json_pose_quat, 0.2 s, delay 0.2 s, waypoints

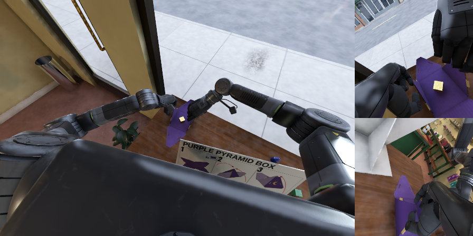R 374 9 99, 3 20 -98, -73 67 11, 12, tips 18 28 107, 18 65 108, 7 44 74, -10 40 66, -21 39 59. L 395 134 95, -3 -19 -98, -97 25 -1, 8, tips 18 -30 107, 18 -63 108, 6 -44 74, -10 -40 66, -22 -39 60. Base. Head 15 61. Camera 55 17 664, 46 12 -88, 25 -97 0
{"right": {"position": [0.374, 0.009, 0.099], "rotation": [0.054, -0.395, 0.913, 0.084], "gripper": 0.012, "thumb": [0.018, 0.028, 0.107], "index": [0.018, 0.065, 0.108], "middle": [0.007, 0.044, 0.074], "ring": [-0.010, 0.040, 0.066], "little": [-0.021, 0.039, 0.059]}, "left": {"position": [0.395, 0.134, 0.095], "rotation": [0.070, 0.609, -0.788, 0.063], "gripper": 0.008, "thumb": [0.018, -0.030, 0.107], "index": [0.018, -0.063, 0.108], "middle": [0.006, -0.044, 0.074], "ring": [-0.010, -0.040, 0.066], "little": [-0.022, -0.039, 0.060]}, "base": [0.000, 0.000, 0.000], "head": [0.256, 1.070]}

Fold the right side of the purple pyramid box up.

{"right": {"position": [0.371, 0.039, 0.099], "rotation": [0.054, -0.303, 0.947, 0.095], "gripper": 0.033, "thumb": [0.014, 0.009, 0.105], "index": [0.016, 0.078, 0.108]}, "left": {"position": [0.393, 0.127, 0.084], "rotation": [0.117, 0.554, -0.816, 0.115], "gripper": 0.009, "middle": [0.006, -0.043, 0.074], "little": [-0.021, -0.039, 0.060]}, "head": [0.247, 1.067]}
